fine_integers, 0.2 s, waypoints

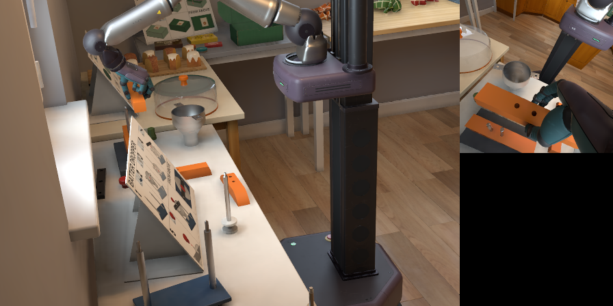R 602 -38 1004, 10 -29 -95, -99 -7 -9, 30, tips 15 24 124, 24 69 126, 6 70 125, -10 42 56, -22 42 51. Base. Camera 580 1912 1668, -12 -90 -42, -98 17 -8
60152,-3766,100393,21601,-20437,4164,3016,1515,2407,12415,2401,6886,12554,633,6959,12520,-1004,4232,5605,-2202,4157,5071,0,0,0

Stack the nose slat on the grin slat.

61100,-6599,99323,21632,-20422,4238,1523,1898,5714,11205,2180,5124,12041,556,5304,11904,-1053,4182,5665,-2171,4157,5061,0,22,0
